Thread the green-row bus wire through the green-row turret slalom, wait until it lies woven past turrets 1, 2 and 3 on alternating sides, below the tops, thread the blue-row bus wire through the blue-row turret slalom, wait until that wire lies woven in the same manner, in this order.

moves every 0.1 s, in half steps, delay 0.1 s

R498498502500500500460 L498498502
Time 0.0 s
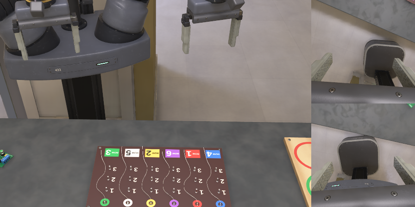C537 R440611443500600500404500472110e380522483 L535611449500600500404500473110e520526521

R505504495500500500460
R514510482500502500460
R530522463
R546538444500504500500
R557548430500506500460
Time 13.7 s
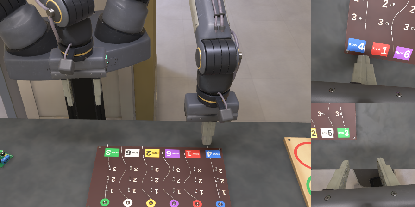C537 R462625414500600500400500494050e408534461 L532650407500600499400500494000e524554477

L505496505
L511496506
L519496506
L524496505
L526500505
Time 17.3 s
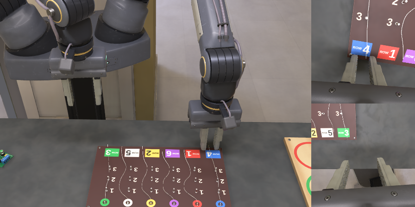C537 R462625414500600500400500494050e408535461 L535655408500600500400500494020e526557476

L496436522
L494416521
L491406517
L491412515
L492436511
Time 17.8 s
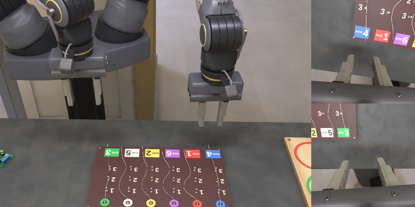C537 R462625414500600500400500494050e408535460 L534637413500600499400500494040e524546485

L495458507
L497480504
hold
hold
L498500502
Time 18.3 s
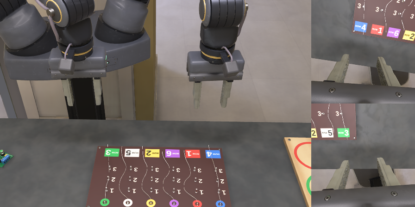C537 R462625414500600500400500494050e408535460 L533627414500600499400500494050e523543488

hold
hold
hold
hold
hold
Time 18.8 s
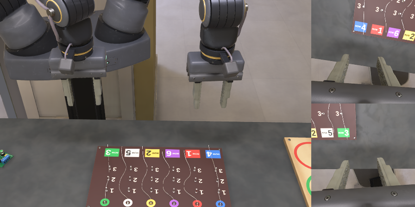C537 R462625414500600500400500494050e408535460 L533627414500600499400500494050e523543488

hold
hold
hold
hold
hold
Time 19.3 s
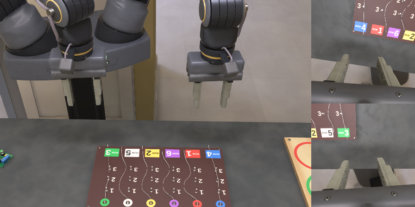C537 R462625414500600500400500494050e408535460 L533628414500600499400500494050e523543488

hold
hold
hold
hold
hold
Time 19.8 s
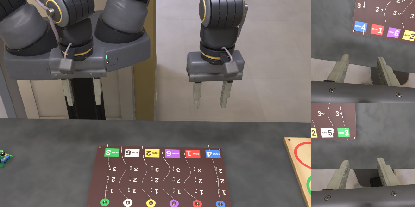C537 R462625414500600500400500494050e408535460 L533628414500600499400500494050e523543488

done
